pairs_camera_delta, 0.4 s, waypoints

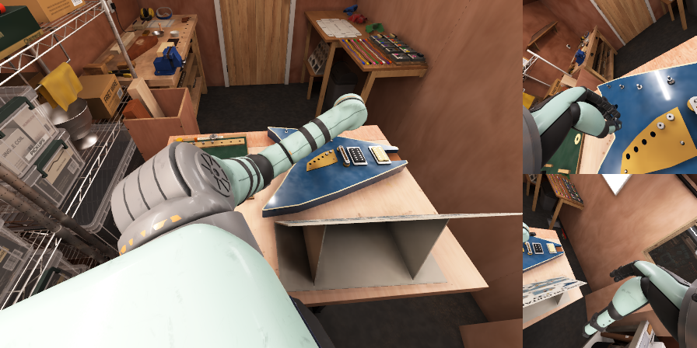R 283 -74 105, 0 66 75, 87 -38 33, 81, tips 13 -10 103, 18 89 104, 3 90 105. L 179 -107 757, 0 66 75, 57 62 -54, 2, tips 13 -32 104, 21 -46 105, 6 -47 105. Base. Head 60 49. Camera 604, 0 -66 -75

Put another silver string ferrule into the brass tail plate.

R: position x=-1 y=+0 z=+0 rotation rx=+0.0 ry=-0.1 rz=+0.1 thumb thumb_x=+0 thumb_y=+0 thumb_z=+0 | L: position x=+39 y=+23 z=+9 rotation rx=-0.4 ry=+0.0 rz=-0.5 grip=-2 thumb thumb_x=+1 thumb_y=-9 thumb_z=-3 index index_x=-2 index_y=+6 index_z=-2 middle middle_x=+0 middle_y=+5 middle_z=-2 | base forward=+0 left=+0 turn_left=+0.0 | head pan=-0.1 tilt=-0.1
